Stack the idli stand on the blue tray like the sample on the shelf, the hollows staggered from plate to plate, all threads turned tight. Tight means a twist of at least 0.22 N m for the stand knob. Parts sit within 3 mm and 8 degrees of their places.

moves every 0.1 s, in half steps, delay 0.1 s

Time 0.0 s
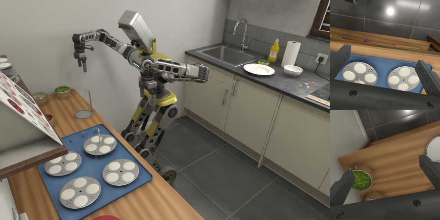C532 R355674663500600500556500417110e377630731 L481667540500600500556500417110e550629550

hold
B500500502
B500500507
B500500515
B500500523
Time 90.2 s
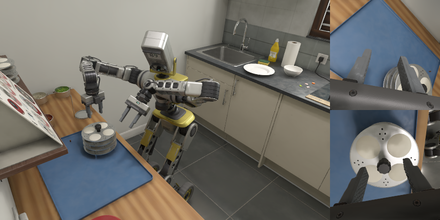C532 R409679529500600499567501574060e387637597 L457669486448567447416469544046e551621487

R454480585e482502586
R462484568
R472490551
R485496526
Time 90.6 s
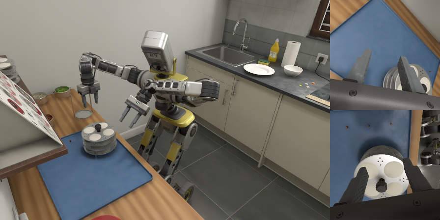C532 R401676544500600499567501574060e384638613 L457669486448567447416469544046e551621487

hold
R500500500
hold
hold
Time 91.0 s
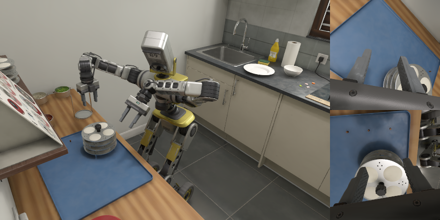C532 R400676545500600500567500574060e384638613 L457669486448567447416469544046e551621487

hold
hold
hold
hold
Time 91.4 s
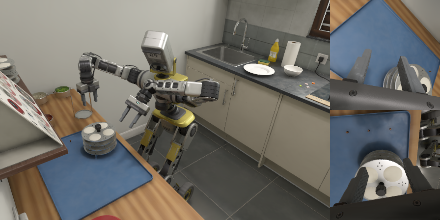C532 R400676545500600500567500574060e384638613 L457669486448567447416469544046e551621487

hold
hold
hold
hold
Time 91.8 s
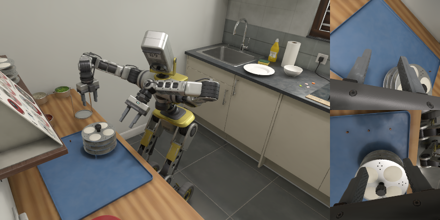C532 R400676545500600500567500574060e384638613 L457669486448567447416469544046e551621487

done
